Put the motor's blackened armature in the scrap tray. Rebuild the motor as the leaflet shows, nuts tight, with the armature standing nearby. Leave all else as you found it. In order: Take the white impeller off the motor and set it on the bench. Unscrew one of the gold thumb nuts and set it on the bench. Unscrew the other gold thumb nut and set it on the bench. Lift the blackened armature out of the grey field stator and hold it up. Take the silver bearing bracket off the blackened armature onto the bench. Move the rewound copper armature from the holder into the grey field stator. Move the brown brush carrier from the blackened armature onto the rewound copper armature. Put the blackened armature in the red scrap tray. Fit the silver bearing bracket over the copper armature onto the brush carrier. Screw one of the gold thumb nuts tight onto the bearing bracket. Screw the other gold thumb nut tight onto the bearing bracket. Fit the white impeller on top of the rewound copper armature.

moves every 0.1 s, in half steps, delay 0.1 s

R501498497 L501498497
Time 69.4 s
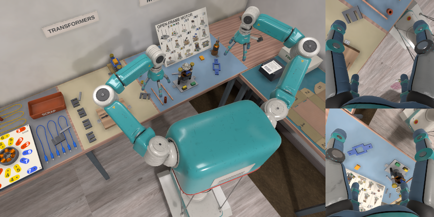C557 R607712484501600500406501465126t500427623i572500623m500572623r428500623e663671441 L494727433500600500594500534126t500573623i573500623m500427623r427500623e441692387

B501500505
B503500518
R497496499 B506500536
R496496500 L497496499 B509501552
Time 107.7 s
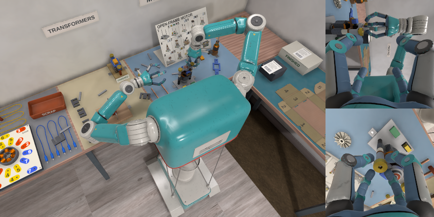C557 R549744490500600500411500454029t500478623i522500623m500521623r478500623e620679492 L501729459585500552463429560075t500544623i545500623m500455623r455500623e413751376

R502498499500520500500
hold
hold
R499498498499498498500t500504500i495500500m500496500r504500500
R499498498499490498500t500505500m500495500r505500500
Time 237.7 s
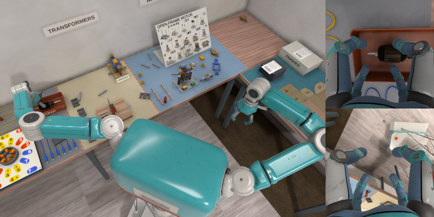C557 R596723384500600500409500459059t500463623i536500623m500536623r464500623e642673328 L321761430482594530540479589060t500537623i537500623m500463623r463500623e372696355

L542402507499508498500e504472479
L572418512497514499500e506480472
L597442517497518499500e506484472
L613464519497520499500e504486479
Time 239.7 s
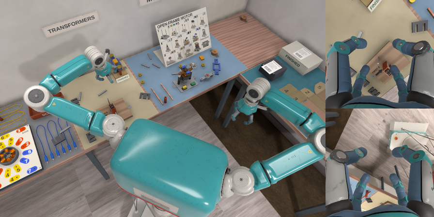C557 R596723384500600500409500459059t500463623i536500623m500536623r464500623e642673328 L433725449508595530587478545060t500537623i537500623m500463623r463500623e378682381

L527492502
hold
hold
hold
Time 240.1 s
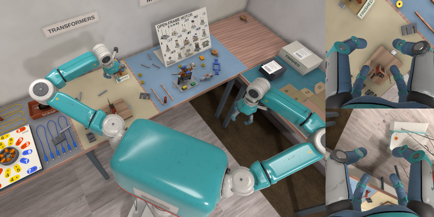C557 R596723384500600500409500459059t500463623i536500623m500536623r464500623e642673328 L440724450510595530589478541060t500537623i537500623m500463623r463500623e380681386

hold
B501500499
B509500495
B522500486
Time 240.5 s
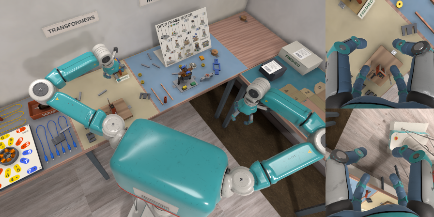C557 R596723384500600500409500459059t500463623i536500623m500536623r464500623e643673328 L440724450510595530589478541060t500537623i537500623m500463623r463500623e380681386

B535499476
L507502508 B546499469
R503500501 L503500503 B555499464
B559498462
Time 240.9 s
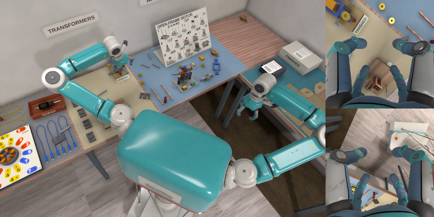C557 R606723391500600500407500464059t500463623i536500623m500536623r464500623e649673333 L454724466511595530591478536060t500537623i537500623m500463623r463500623e390681406

B560497463
B557497467
B550496476
B539495486
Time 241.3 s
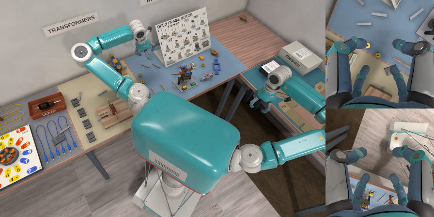C557 R625724402500600500403500476059t500463623i536500623m500536623r464500623e660673338 L483724495515595528595478524060t500537623i537500623m500463623r463500623e412681443

R496494495 B526495498
L493494494 B512493513
B503493520
R494496496 B500494520
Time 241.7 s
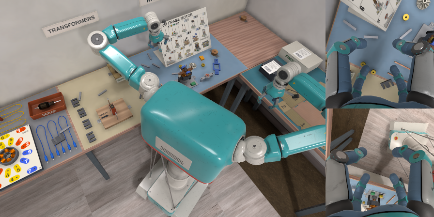C557 R633724407500600500402500480059t500463623i536500623m500536623r464500623e665673342 L496724507516595527596478520060t500537623i537500623m500463623r463500623e423681458

B501495522
B501495532
R499498503 L497500499 B501496542
B502497548
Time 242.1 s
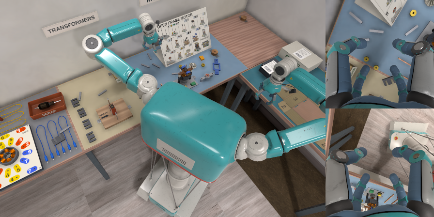C557 R631724414500600500403500474059t500463623i536500623m500536623r464500623e667673352 L488724505514595528594478526060t500537623i537500623m500463623r463500623e418681452

B503499554
L501498502 B504500563
R498498501 B505501570
B507504573
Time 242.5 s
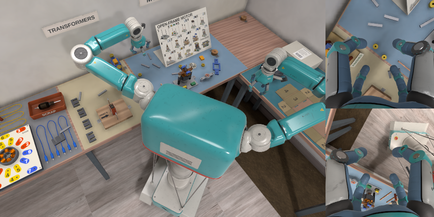C557 R624723429500600500408500460059t500463623i536500623m500536623r464500623e670673373 L469724497510595530589478540060t500537623i537500623m500463623r463500623e408681434

L498498501 B508506577
B508507581
L499498498 B508509581
B509512577
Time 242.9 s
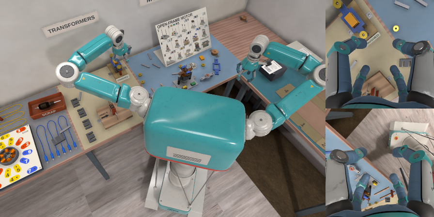C557 R610723450500600500420500440059t500463623i536500623m500536623r464500623e667673406 L443724480503595532578478559060t500537623i537500623m500463623r463500623e399681405

B509515573
B509517567
B508519562
R500498500 L500498500 B507522558
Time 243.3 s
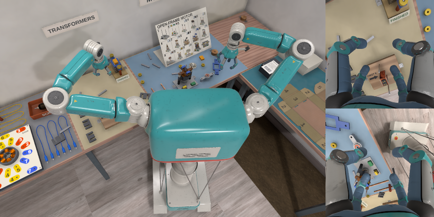C557 R588723471500600500439500421059t500463623i536500623m500536623r464500623e655673443 L419724456494595532559478577060t500537623i537500623m500463623r463500623e396681371

B506524555
B505526550
B505528546
B504531539
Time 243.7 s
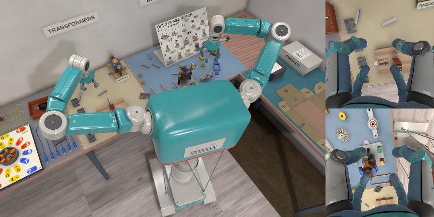C557 R567723484500600500458500409059t500463623i536500623m500536623r464500623e638673472 L405724432488595530541478588060t500537623i537500623m500463623r463500623e401681345

L499498503 B503532533
B502534525
R502498499 B501536518
B499537509
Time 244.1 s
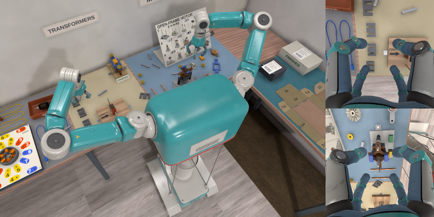C557 R549723491500600500473500404059t500463623i536500623m500536623r464500623e621673490 L398724414483595527526478594060t500537623i537500623m500463623r463500623e408681327

B497538504
L503496497 B497538504
hold
hold
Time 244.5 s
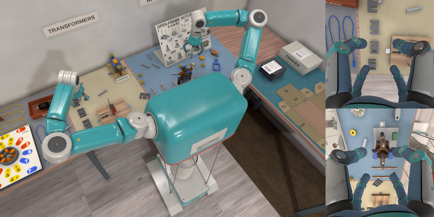C557 R546723492500600500475500403059t500463623i536500623m500536623r464500623e618673493 L397724412482595527524478595060t500537623i537500623m500463623r463500623e409681325

hold
hold
hold
R500498500
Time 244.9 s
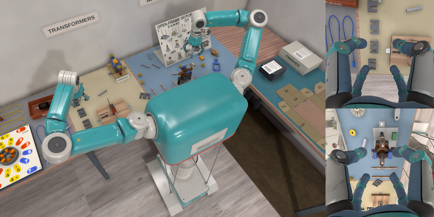C557 R547723492500600500475500403059t500463623i536500623m500536623r464500623e619673493 L397724412482595527524478594060t500537623i537500623m500463623r463500623e409681325

hold
hold
L501496497
hold
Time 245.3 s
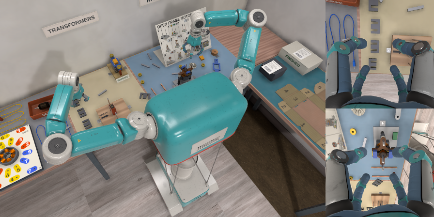C557 R546723492500600500476500403059t500463623i536500623m500536623r464500623e618673494 L397724411482595527523478595060t500537623i537500623m500463623r463500623e410681324

R504498500 L500498500 B500500500
R519498499
R542498496500502500500
R573496494500504500500 L504496494
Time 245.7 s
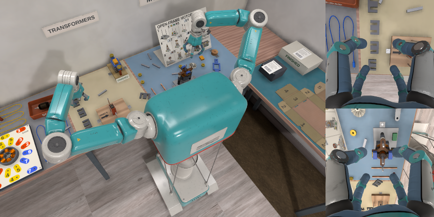C557 R547724493500600500475500403059t500463623i536500623m500536623r464500623e620673493 L396724412482595526524478595060t500537623i537500623m500463623r463500623e409681325

R595500496500506500500 L503496492
R608514500500506500500
R603536500500508500500 L499498503
R578568497500508500500
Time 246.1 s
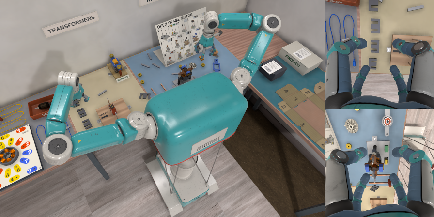C557 R566725492500600500472500404059t500463623i536500623m500536623r464500623e638676485 L397724410482595527523478595060t500537623i537500623m500463623r463500623e410681324

R547596498499508498500
R520614501499508498500
R504618500500508500500e498530516
R499612498e487528522
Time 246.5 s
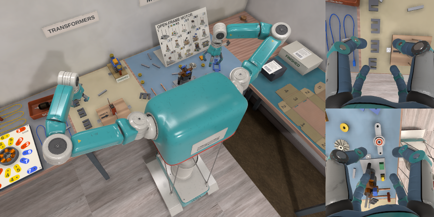C557 R578744492500600500466500406059t500463623i536500623m500536623r464500623e648682480 L397724411482595527523478595060t500537623i537500623m500463623r463500623e410681324

R499592498500502500500e486526523 L502498499
R499562498500502500500
R500534500
R502512499
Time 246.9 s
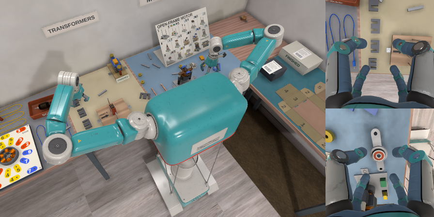C557 R577764491500600500464500407059t500463623i536500623m500536623r464500623e645688484 L397724411482595527523478595060t500537623i537500623m500463623r463500623e410682324

hold
hold
R500506500t500503500i498500500m500498500r502500500
R499516503t500505499i493500499m500494499r507500499
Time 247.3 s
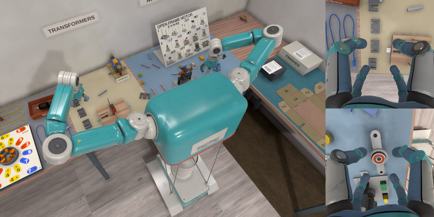C557 R578766491500600500464500407059t500463623i536500623m500536623r464500623e645688484 L397724411482595527523478595060t500537623i537500623m500463623r463500623e410682324

R501528502t500503500i497500500m500497500r503500500
R500534500t500504499i494500499m500495499r505500499
R500530500t500509498i488500497m500488497r512500497
R500520500t500502500i496500500m500497500r503500500
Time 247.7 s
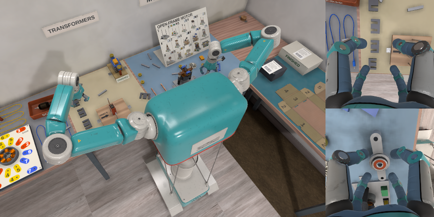C557 R577772492500600500464500407051t500467623i532500623m500532623r468500623e644691486 L397724411482595527523478595060t500537623i537500623m500463623r463500623e410682324

R502510499t500498501i503500501m500502501r498500501
Rr494500502
hold
hold
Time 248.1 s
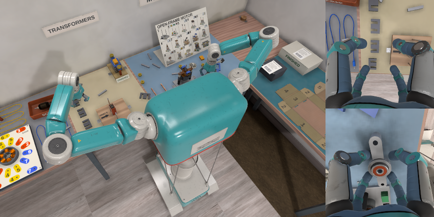C557 R577775492500600500464500407047t500469623i530500623m500530623r470500623e643692487 L397724411482595527523478595060t500537623i537500623m500463623r463500623e410682324

Rt500504500i496500500m500496500r504500500
Rt500505500i495500500r505500500
Rt500505500i495500500r505500500
Rt500505500i495500500m500496500r505500500
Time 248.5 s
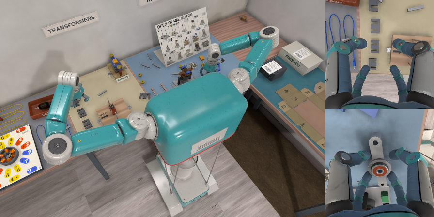C557 R578775492500600500464500407044t500471623i529500623m500529623r471500623e644692487 L397724411482595527523478595060t500537623i537500623m500463623r463500623e410682324

Rt500505500i495500500m500496500r505500500
Rt500505500i495500500m500496500r505500500
Rt500505500i497500500m500496500r506500500
Rt500504498i493500497m500494498r507500497
